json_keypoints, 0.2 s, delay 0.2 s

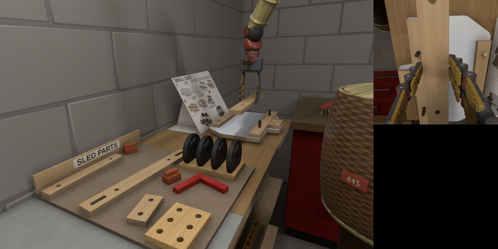R 80 -594 174, 2 0 -100, 66 -75 1, 49. Base. Camera 707 321 390, -32 -90 -29, -94 34 -3
{"arm": {"points": [78.2, -594.2, 294.0, 57.3, -567.7, 173.8, 103.0, -619.6, 174.3]}, "base": [0.0, 0.0, 0.000]}

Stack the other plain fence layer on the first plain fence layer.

{"arm": {"points": [-18.2, -616.8, 276.0, -36.8, -594.0, 155.9, 2.6, -638.9, 156.1]}}
